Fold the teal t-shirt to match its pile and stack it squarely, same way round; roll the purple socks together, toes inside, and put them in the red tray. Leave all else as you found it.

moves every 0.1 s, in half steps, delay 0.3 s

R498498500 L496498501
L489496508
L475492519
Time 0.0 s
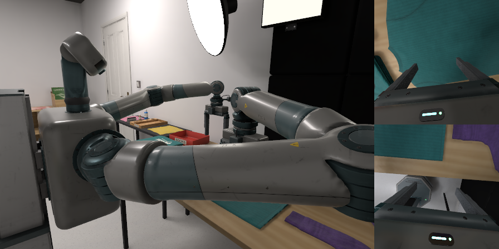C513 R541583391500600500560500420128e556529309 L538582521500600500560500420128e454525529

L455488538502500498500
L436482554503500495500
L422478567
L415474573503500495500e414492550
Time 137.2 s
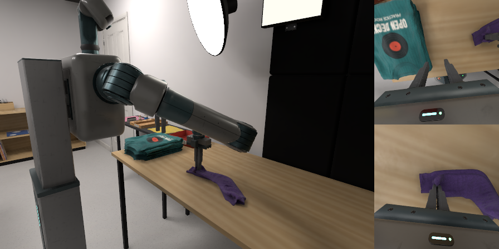C513 R515622507500600500575500434004e546552428 L460581551500600500565500424051e396517606

hold
hold
hold
R494502501500500498540
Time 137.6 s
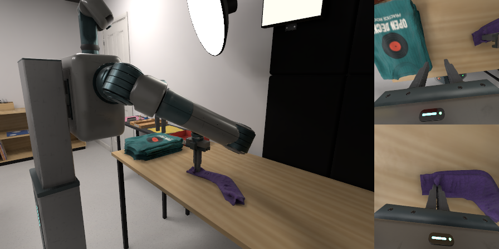C513 R514624508500600500575500434004e545554429 L460581551500600500565500424051e396517606

R491506504500500498540
R487508509500500500529
R486506511
R484504513
R482500514
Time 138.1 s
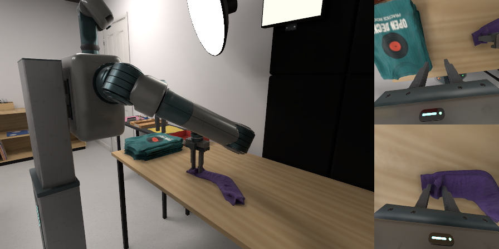C513 R513625509500600500575500434044e545555430 L460581551500600500565500424051e396517606

R480498514
R480494514
R482490514
R484480511
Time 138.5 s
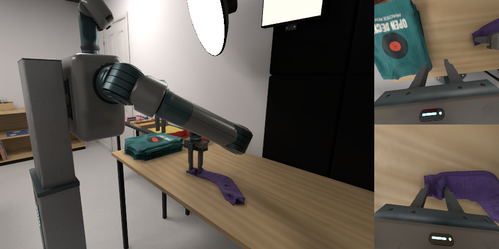C513 R511626511500600500575500434050e544556433 L460581551500600500565500424051e396517606

R487462509
R489446506
R495454503
hold
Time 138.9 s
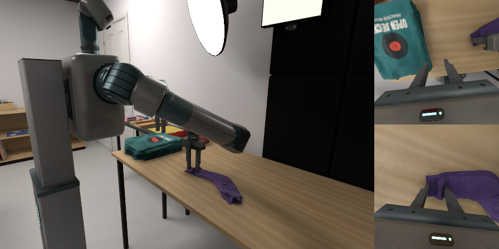C513 R508625513500600500575500434050e543556436 L460581551500600500565500424051e396517606

hold
hold
hold
hold
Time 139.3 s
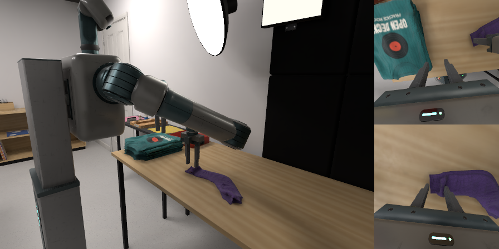C513 R507618514500600500575500434050e544553438 L460581551500600500565500424051e396517606

hold
hold
R499498496
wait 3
R509492486500502500494
R521484471500506500500
R537470450500510500496
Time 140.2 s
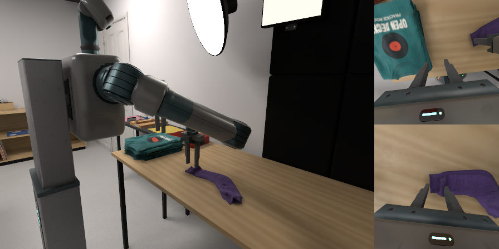C513 R507618514500600500575500434050e544553438 L460581551500600500565500424051e396517606

R547462433500514500500
R555458421500516500500
R560462414500518500500
R561470410500522500500
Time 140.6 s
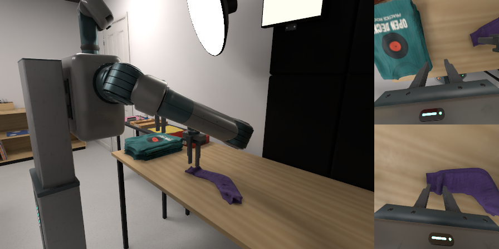C513 R510616510500600500573500432040e546551434 L460582551500600500565500424051e396517606

R561480408500526500500
R558490404500528500500
R557496402500530500500
R557500402500530500500
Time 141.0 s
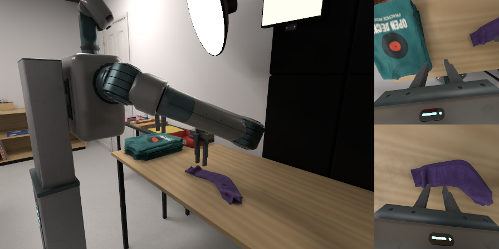C513 R519610497500600500566500425040e550546418 L460581551500600500565500424051e396517606

R557502402498530498500
R556502403500530498500
R556502405500530500500
R556502403500530500500
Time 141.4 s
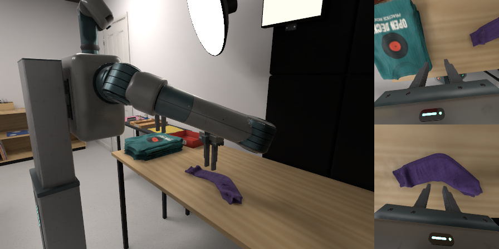C513 R529609482500600501553501415040e551543399 L461581551500600500565500424051e396517606

R556502403500530500500
R556502403500530500500
R554502407500528500500
R549502419500524500500
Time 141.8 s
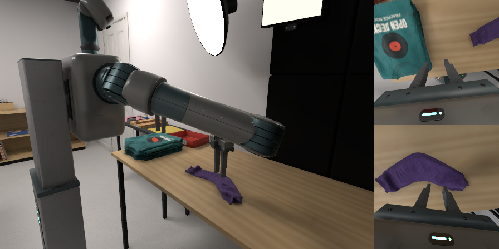C513 R539610466500600501538501407040e549538382 L461581551500600500565500424051e396517606

R538502435498520498500
R523500461
R510498480
R503498493500502500500
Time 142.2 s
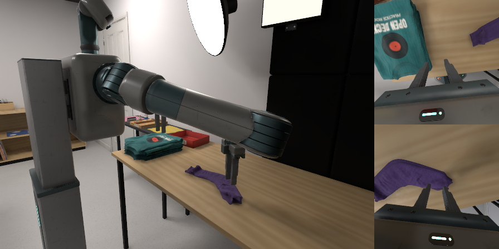C513 R548610451500600501523501403040e545533366 L461581551500600500565500424051e396517606

hold
hold
hold
hold
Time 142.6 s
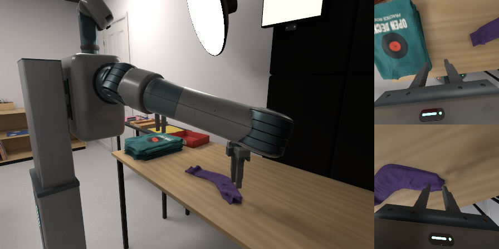C513 R551611446500600500517500402040e544531362 L461581551500600500565500424051e396517606

hold
R496498501
hold
hold
R496498501
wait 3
R495516503500502500496
R493536504500504500500
R491550506
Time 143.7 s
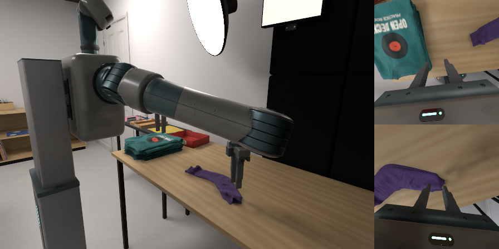C513 R551611446500600500517500401040e544531362 L461581551500600500565500424051e396517606

R491556506500504500500
R489558506500504500500
R489556506500504498500
R491538504
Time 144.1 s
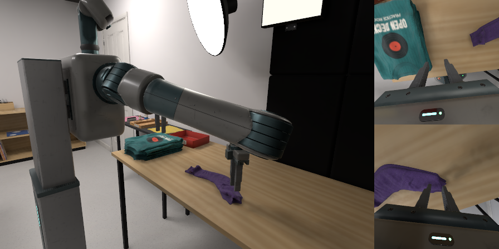C513 R550615447500600500516500401036e544533363 L461581551500600500565500424051e396517606

R495520503
R496506501500502500500
hold
hold
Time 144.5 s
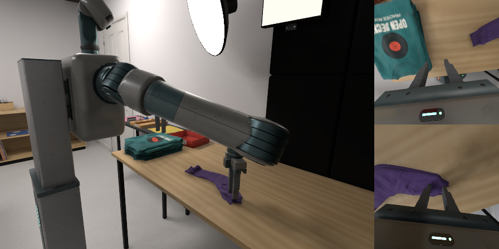C513 R549624448500600500514500401036e543537365 L461581551500600500565500424051e396517606

hold
hold
R498500500
R498502500
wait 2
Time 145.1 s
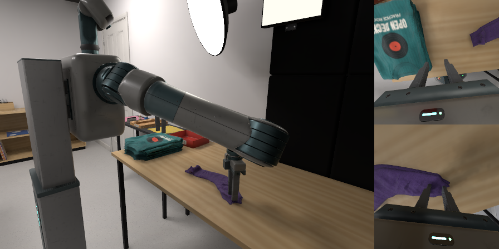C513 R549625448500600500513500401036e543538366 L461581551500600500565500424051e396517606

R498502498
R498504498
R498506498
hold
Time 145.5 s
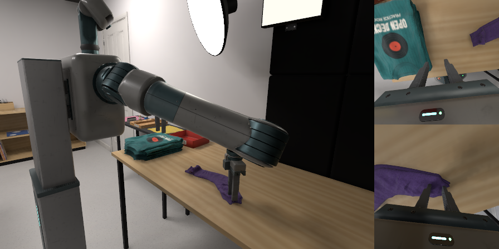C513 R549626448500600500513500401036e543538366 L461581551500600500565500424051e396517606

R498502500
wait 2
R498502500500500500494
R498502502
R497502507500500500494
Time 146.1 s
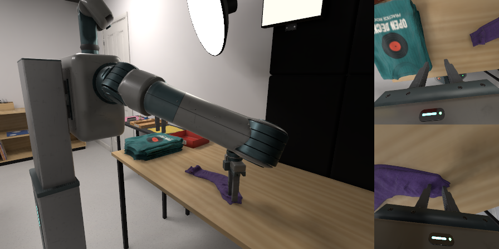C513 R549627448500600500513500401036e543539366 L461581551500600500565500424051e396517606

R498502509
R496502511500500500494
R496502511
R496502511500500500494
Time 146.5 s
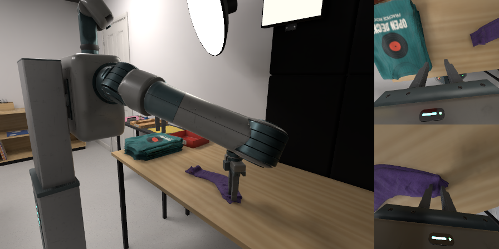C513 R549627448500600500513500401026e543539366 L461581551500600500565500424051e396517606

R496504511
R496502509500500500495
R497502507
R499504504502500500497
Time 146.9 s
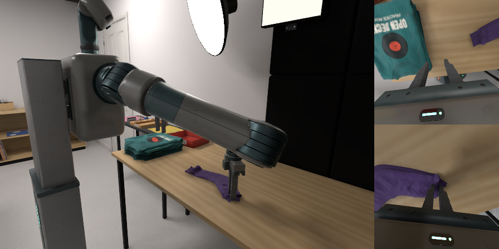C513 R548627450500600500513500401015e544539368 L461581551500600500565500424051e396517606

R498504502
R498502500500500498497
hold
hold
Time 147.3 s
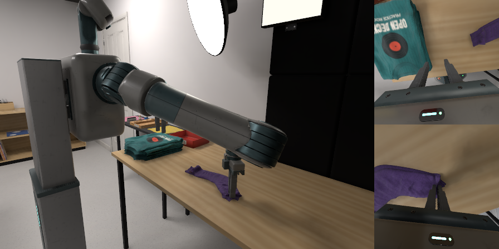C513 R548627451500600500513500401006e544540369 L461581551500600500565500424051e396517606

R498502500500500500500
hold
R498502500502500500504
hold
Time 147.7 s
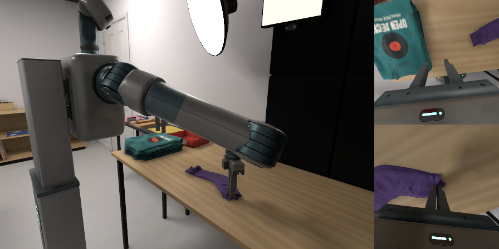C513 R548627451500600499513499401005e544540369 L461581551500600500565500424051e396517606

hold
R498496500
R498486502498498500500
R497476505492498500500
R498468509485500499500
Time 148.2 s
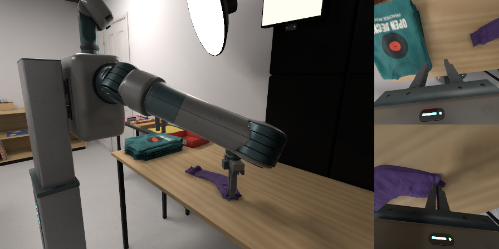C513 R548627451500600500513500401005e544540368 L461581551500600500565500424051e396517606

R497464513475500497500
R495464517469500496500
R495466524462500496500
R493470526460500494500
